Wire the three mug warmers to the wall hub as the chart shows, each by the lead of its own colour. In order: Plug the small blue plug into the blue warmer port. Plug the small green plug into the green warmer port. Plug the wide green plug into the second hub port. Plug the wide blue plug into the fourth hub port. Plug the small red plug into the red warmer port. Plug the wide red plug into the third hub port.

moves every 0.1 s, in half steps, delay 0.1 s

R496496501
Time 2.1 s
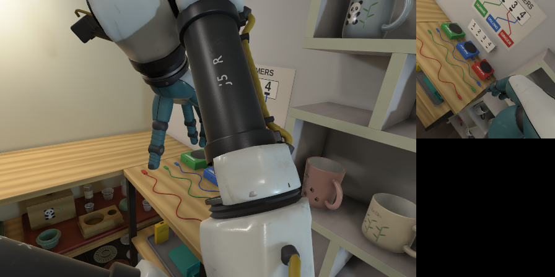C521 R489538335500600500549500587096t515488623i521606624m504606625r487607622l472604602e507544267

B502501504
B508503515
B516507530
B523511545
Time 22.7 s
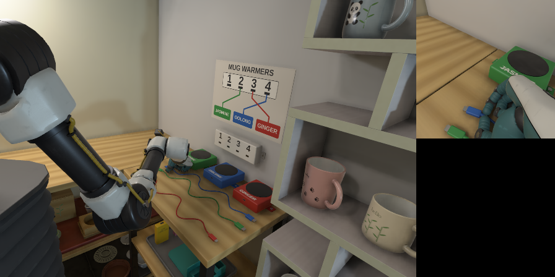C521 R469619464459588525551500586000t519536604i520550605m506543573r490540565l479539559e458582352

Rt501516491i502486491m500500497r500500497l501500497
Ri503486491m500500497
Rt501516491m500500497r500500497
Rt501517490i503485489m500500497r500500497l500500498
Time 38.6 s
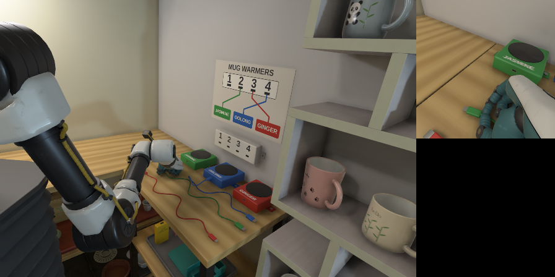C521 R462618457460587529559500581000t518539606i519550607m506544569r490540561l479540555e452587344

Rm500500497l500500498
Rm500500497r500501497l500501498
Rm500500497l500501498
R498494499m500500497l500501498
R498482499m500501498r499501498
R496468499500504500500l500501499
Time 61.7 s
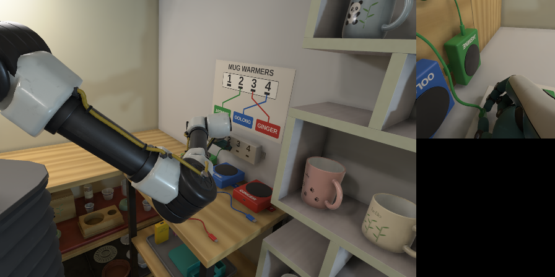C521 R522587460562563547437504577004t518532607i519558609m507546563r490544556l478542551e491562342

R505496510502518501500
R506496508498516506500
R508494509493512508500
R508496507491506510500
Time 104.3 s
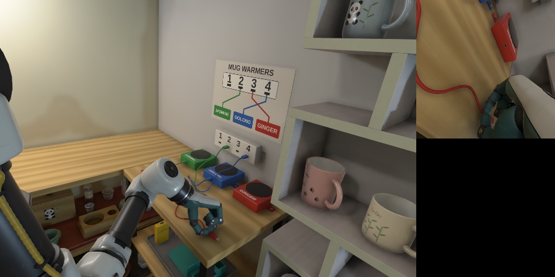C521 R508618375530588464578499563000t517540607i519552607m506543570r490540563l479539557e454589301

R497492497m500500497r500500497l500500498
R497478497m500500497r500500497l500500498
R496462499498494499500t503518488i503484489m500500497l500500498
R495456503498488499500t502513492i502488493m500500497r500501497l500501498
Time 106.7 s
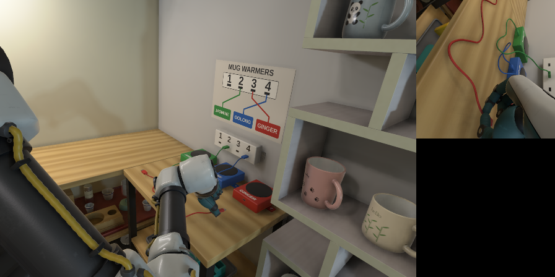C521 R512609388552585510464512592000t517540607i520552609m506545563r490543556l478542551e489569283

R514508521496464501500t502513492i502488492
R526508530497468501500t502511493i502490493
R534504537497480501500t502513492i503488492
R540502538500490500500t502515490i503487490
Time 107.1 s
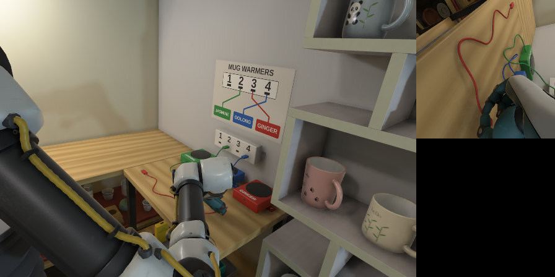C521 R516612394549585519443514581000t517540607i519552609m506545563r490543556l478542551e494565287

R541500537t502514491i502487491
R541498535t502510494i502491494
R535496528
R527496521
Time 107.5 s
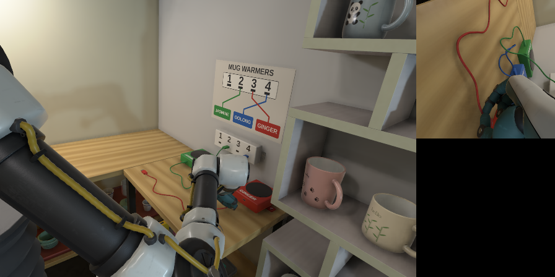C521 R525612401548585520441515579000t517540607i519552609m506545563r490543556l478542551e494567297

R513498513
hold
hold
hold
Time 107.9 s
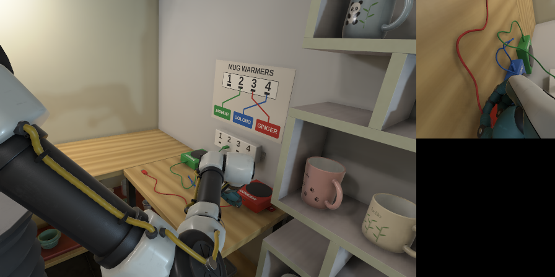C521 R527613404548585521441514579000t517540607i519552609m506545563r490543556l478542551e493568301

R499496497
hold
R499496497
R499496497
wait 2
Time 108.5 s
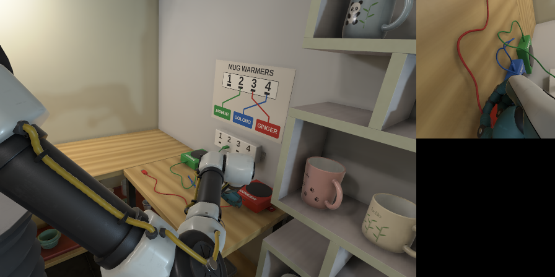C521 R527613403549585520441515579000t517540607i519552609m506545563r490543556l478542551e493567301

R498496499505502504500
R501496498510502508500
R501496498517504512500
R501496498520504515500
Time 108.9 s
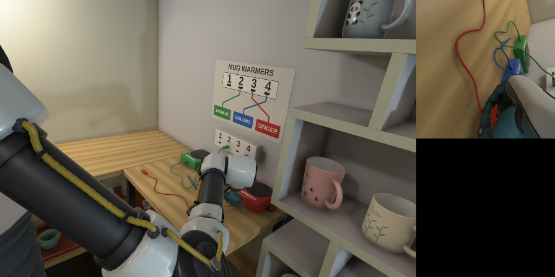C521 R528612403546586524442509581000t517540607i519552609m506545563r490543556l478542551e494566299

R501496498522506518500
R503496497520506515500
R501498498517504512500
R500496500512502508500
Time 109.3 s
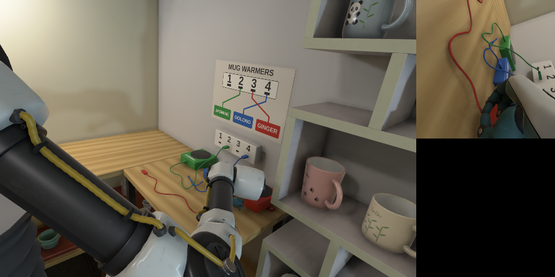C521 R528613403538586533444493583000t517540607i519552609m506545563r490543556l478542551e498562294

hold
R498496499
hold
hold
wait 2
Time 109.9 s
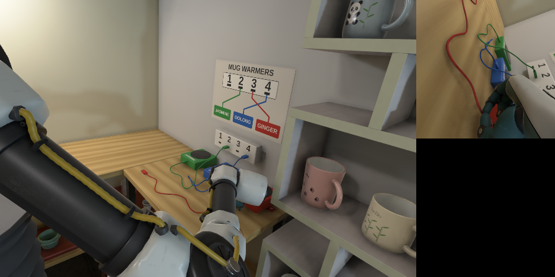C521 R528613404535586538446486583000t517540607i519552609m506545563r490543556l478542551e499561292

hold
R496496501
hold
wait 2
R503496503500502500500
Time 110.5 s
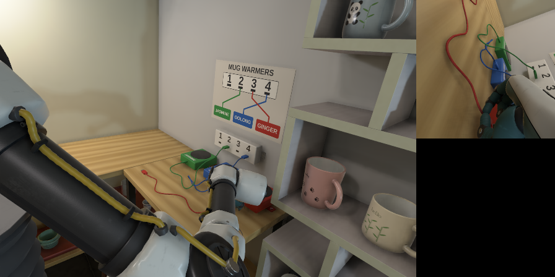C521 R528613404535586538446486583000t517540607i519552609m506545563r490543556l478542551e499561292

R510496508500504500500
R510496508
R505496504
R503496503
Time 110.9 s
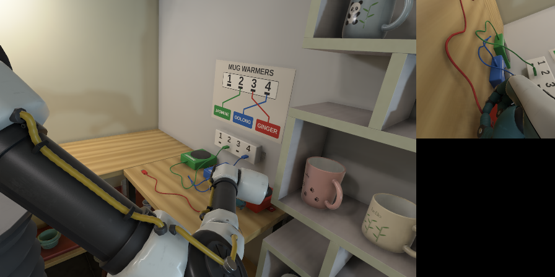C521 R529613405536586537447486584000t517540607i519552609m506545563r490543556l478542551e498562294

R503496503t502512493i502489493
R504496506t502514491i503487491
R504496506t502516490i503486490
Rt502517488i503484488
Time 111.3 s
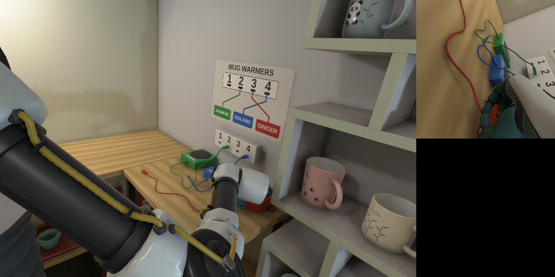C521 R530612405536586537447486584000t517540607i519552608m506545563r490543556l478542551e498562295

R503496503t503519487i504483487
Rt503520486
Ri504482487
hold
R505496504
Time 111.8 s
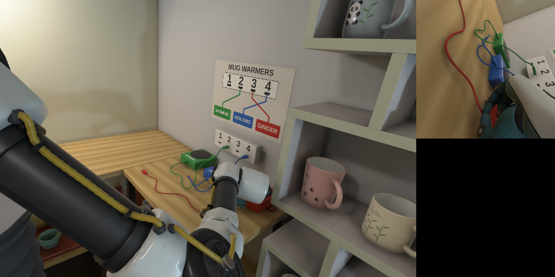C521 R530612406536586537447486584000t517540607i519552608m506545563r490543556l478542551e498562295

R509496505
R510496508
R511496510
R511496510
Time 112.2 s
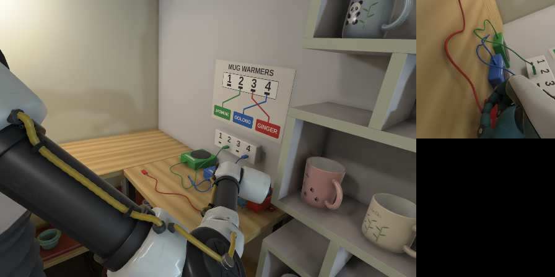C521 R531612406536586537447486584000t517540607i519552608m506545563r490543556l478542551e498562296

hold
hold
hold
hold
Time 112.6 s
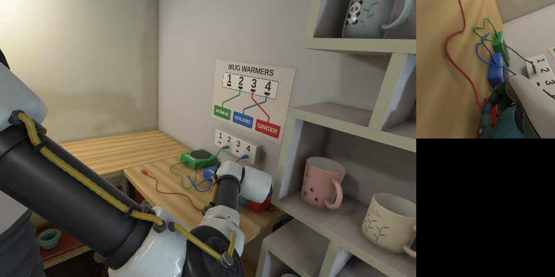C521 R531612406535586537447486584000t517540607i519552608m506545563r490543556l478542551e498562297

R506496506
R508496507
R508496507
R510496508
Ri504483487
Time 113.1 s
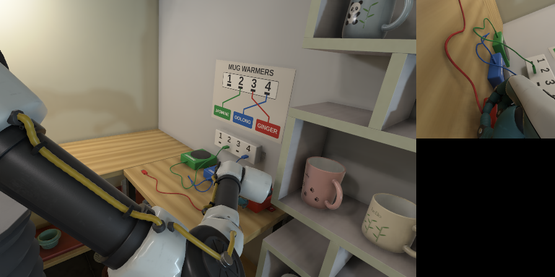C521 R531612407535586537447486584000t517540607i519552608m506545563r490543556l478542551e498562297

hold
hold
R507496504t503517488i504485489m500500501r500500501l500500501
R504496501t501507496i501496495m500498503r500499502l501499503
R501498498t500495499i499508499m500499506r500498505l501498507
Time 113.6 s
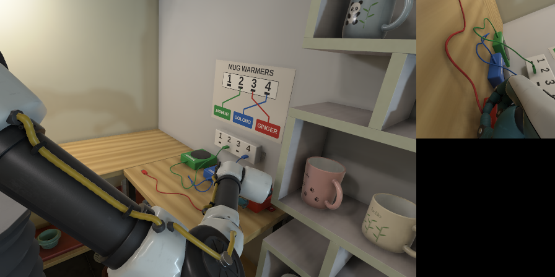C521 R532612406536586537447486584000t517540607i519552608m506545563r490543556l478542551e498562297

R499498497t500489501i498513500m500499506r500497508l501497506
R499496497t500487502i498513501m500500505r500498507l500498506
R495496496t500491502i499508501m500500502l500499503
Rt500498499i500502500m500500505r500500502
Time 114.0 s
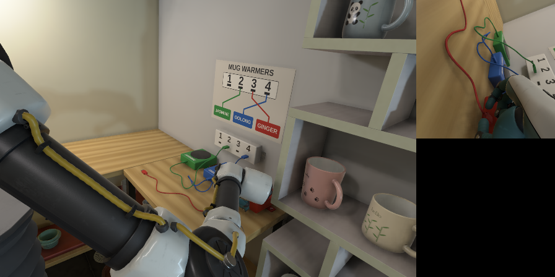C521 R532613406536586537447486584007t517531607i518563607m506544569r490540563l479539558e498562296

hold
Ri500499500r500500501
hold
R498496499
R495488496t500497500i500503500
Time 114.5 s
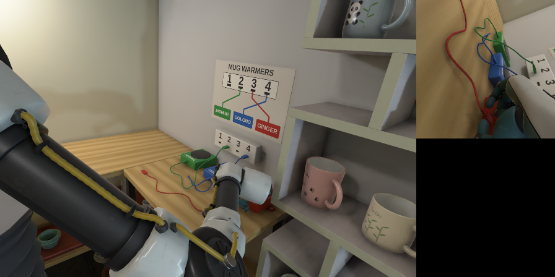C521 R532613406536586537447486584010t517529606i518565608m507544574r490540566l479539559e498562296

R488472492
R480454485501502503500
R468442481501506504500
R458438480501514509500
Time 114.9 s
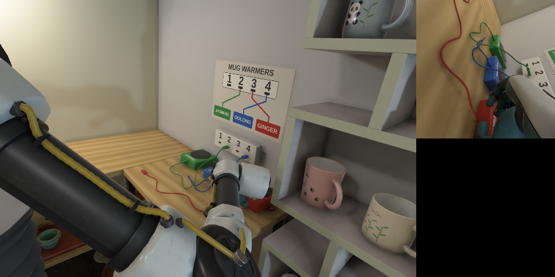C521 R530608404536586537448486584014t517527606i518568608m507544574r490540566l479539559e501558292

R451440482503520516500
R451450484504524520500
R456466487503528522500
R463480492505530523500
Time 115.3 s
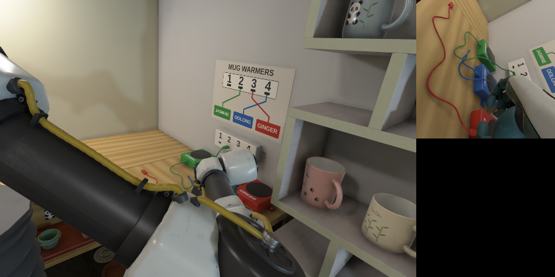C521 R521597401532588534460480589014t517526606i518568608m506544574r490540566l479539559e507547285

R466488493505530523500
R468490494503530522500
R468490494503530524500
R468490494505530525500
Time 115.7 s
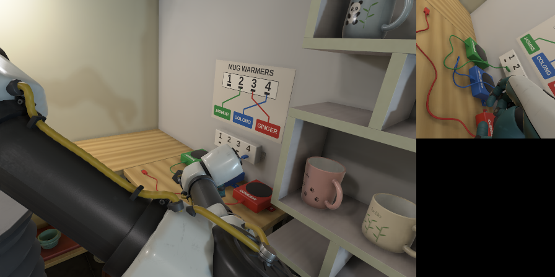C521 R514595399525592531483473595014t517526606i518568608m507544574r490540566l479539559e505548282

R471490493505530523500
R468490494503528522500
R470490494503528522500
R472490495504526520500
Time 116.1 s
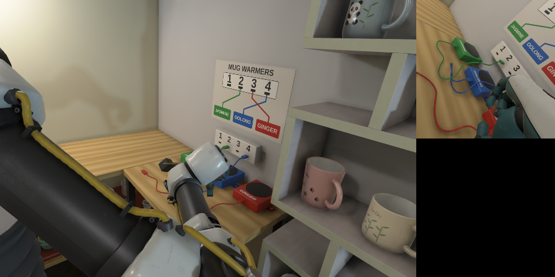C521 R507593397514595529511469595014t517526606i518568608m506544574r490540566l479539559e502553280

R477492494503522516500
R480494496502516513500
R486496498501512509500
R492496499501508504500
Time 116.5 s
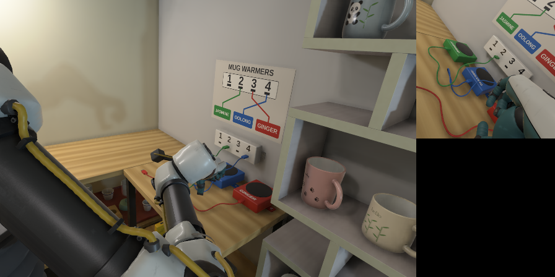C521 R503592396508595530528469591014t517526606i518568608m507544574r490540566l479539559e498558279

hold
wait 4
R497498501
hold
hold
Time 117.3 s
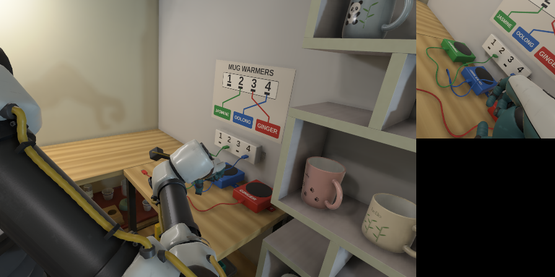C521 R502592396507595530530469590014t517526606i518568608m506544574r490540566l479539559e497560280

B501501504
B506505516
B512510534
B517515550
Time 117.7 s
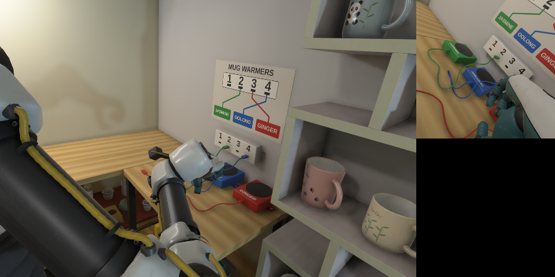C521 R501592397507595530529469590014t517526606i518568608m507544574r490540566l479539559e496560283

B520519560
B521520562
B520518556
B515513543
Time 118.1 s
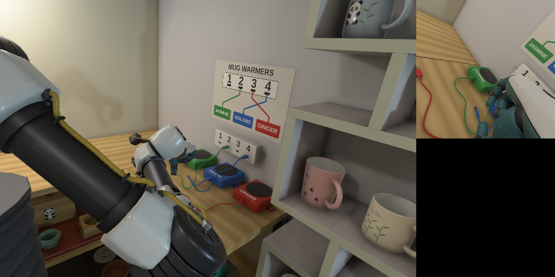C521 R480592421503595531516469594014t517526606i518568608m506544574r490540566l479539559e491561309

B508507525
hold
hold
hold
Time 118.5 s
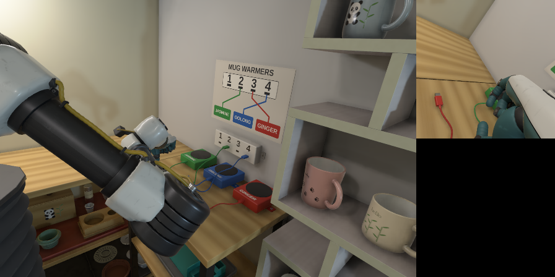C521 R462592437500595530506470595014t517526606i518568608m506544574r490540566l479539559e488560322

hold
hold
hold
hold
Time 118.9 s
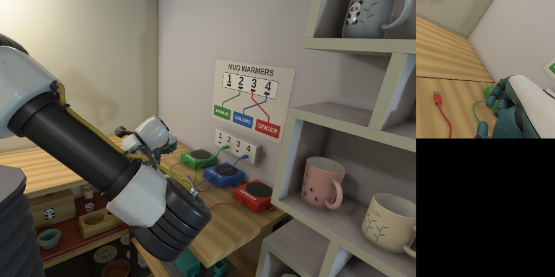C521 R463592436499595531506469595014t517526606i518568608m506544574r490540566l479539559e487560321

hold
R495502503499504504500
R492506506500510506500
R486512510500516513500
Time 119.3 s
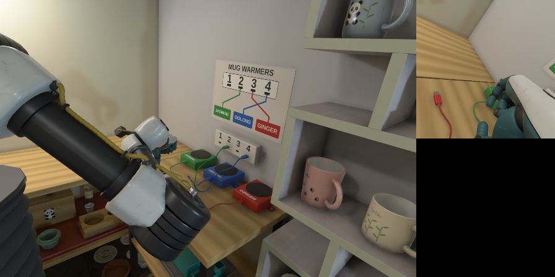C521 R463592436499595531506469595014t517526606i518568608m506544574r490540566l479539559e487561322

R483516513499520516500
R482522517498526518500
R479524518498528520500
R477526518497530522500
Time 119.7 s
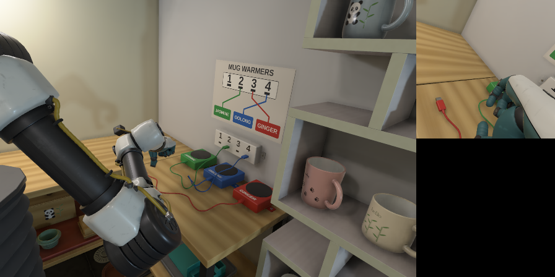C521 R460596439493595531523472593014t517526606i518568608m506544574r490540566l479539559e474574324

R477524518499530523500
R477526518499530523500
R477526518499530523500
R477526520496530524500
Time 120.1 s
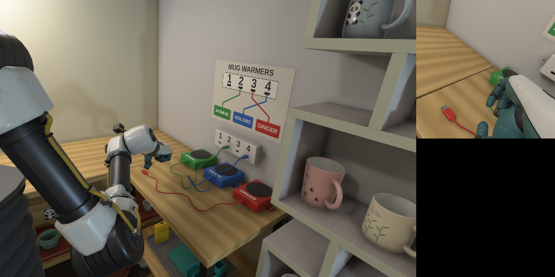C521 R455601442484593532546479586014t517526606i518568608m506544574r490540566l479539559e458583328

R477524518497530522500
R477524518497530522500
R480524517499528521500
R482520515500526519500
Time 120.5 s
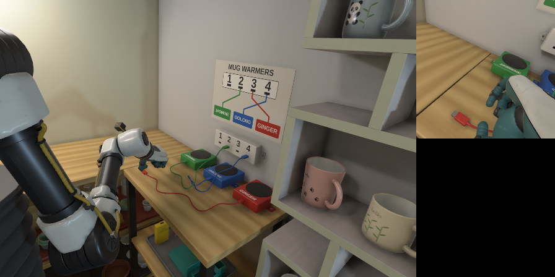C521 R451607446476591534566490575014t517526606i518568608m506544574r490540566l479539559e446588333

R484516510499522516500
R487510508498514512500
R492506504498508506500
R496502501499504502500
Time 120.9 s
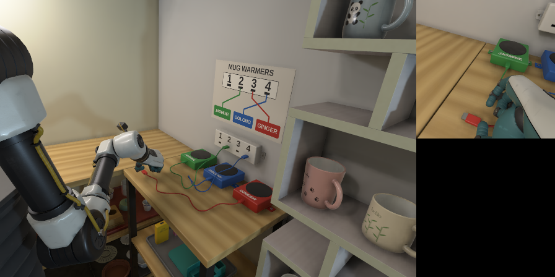C521 R447611449470588538577499564014t517526606i518568608m506544574r490540566l479539559e439589337

R498498499
hold
hold
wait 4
R496506501500502500500
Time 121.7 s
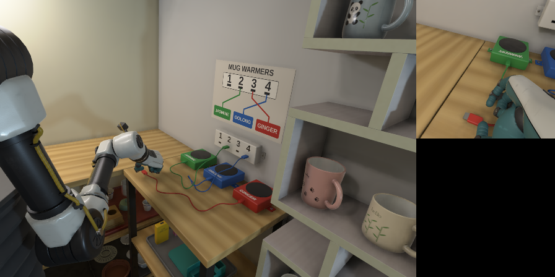C521 R447612450470588538578500562014t517526606i518568608m506544574r490540566l479539559e438589337

R491516503502504501500
R488524504
R491526503500502500500
R496522501500502500500
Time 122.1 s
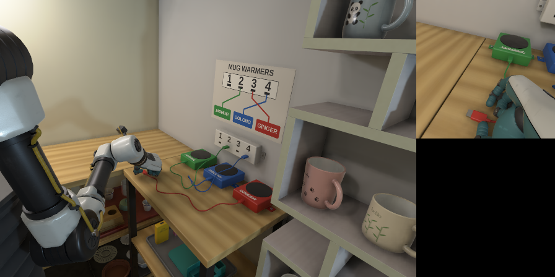C521 R446616451470587539579500561014t517526606i518568608m506544574r490540566l479539559e436589337

R496516499
hold
R499504497
hold
Ri499500500
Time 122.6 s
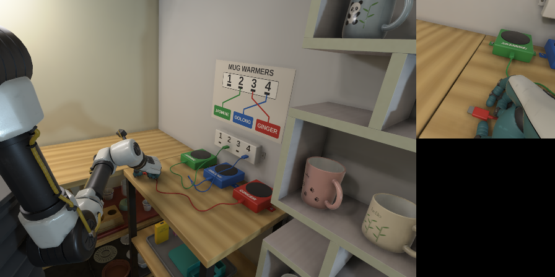C521 R445618451471587539580500560014t518526606i518568607m506544574r490540566l479539559e434590337

Rt499500501
Rt500504501i500495501
R498502499
Rt500504500
Rt499503500i500495500
Ri500495500
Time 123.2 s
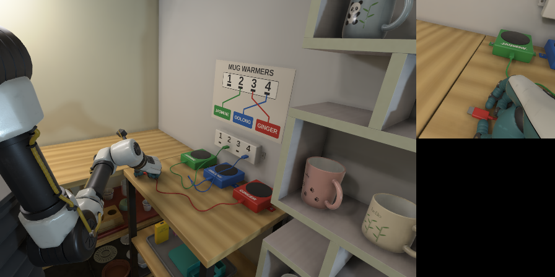C521 R445618451471587539580500560009t518530606i518564608m507544574r490540566l479539559e435590337

Rt499498500i501495500
Rt499496500i500495500
Rt499500500i500499500
Rt500504499i500497498m500500498r500500499l500500499
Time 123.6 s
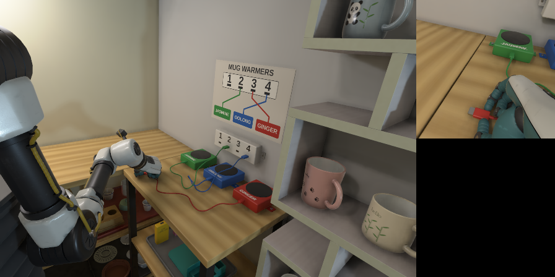C521 R445618451471587539580500560006t518530606i518559608m507544574r490540566l479539559e435590337

Rt500507498i501496497m500500497r500500497l501500497
Rt500507498i501494497m500500497
R499502497m500500497r500500497l501501497
Rm500500497r500500497l501501497
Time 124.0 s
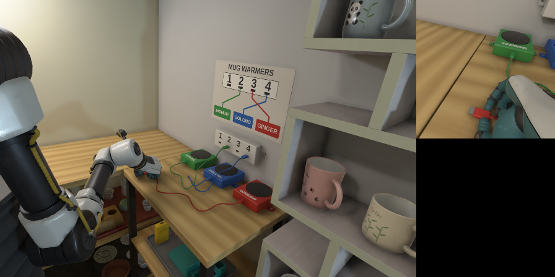C521 R445618451471587539580500560004t518532606i518559607m507544572r490540563l479539557e434590337

Rm500500497
Rm500500497r500500497l500500498
R499500497t500507496i501492496m500500497r500501497l500500498
R499488497t501513494i503487493m500500497l500501498
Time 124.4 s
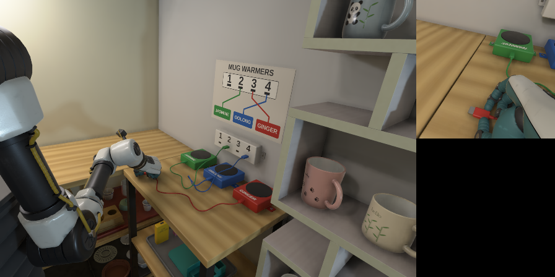C521 R445618451471587539580500560004t518533606i518559608m507544568r490540560l479540554e434590337

R499472497t502517490i504483489m500500497
R501448496500504500500t501515492i502484490r499501498l500501499
R506430494500508500500t501512494i498488493m500501498l500501499
R525428489500520500500t501508496i500490495m500501498
